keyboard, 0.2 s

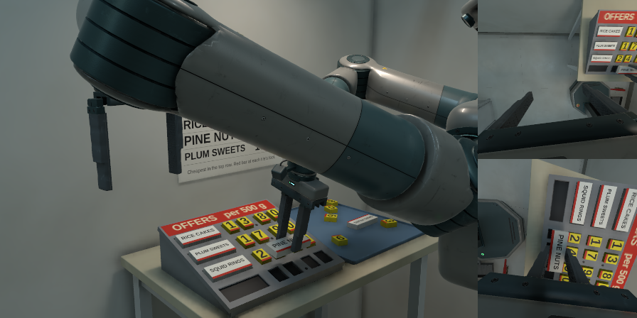R 108 400 998, -14 97 19, -60 -23 76, 39. L -163 175 739, 0 100 0, 68 0 73, 128. Base. Camera 510, 0 20 98, 100 2 0

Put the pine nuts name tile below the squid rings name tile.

R> a37 f5 s38 i1 j1 x6
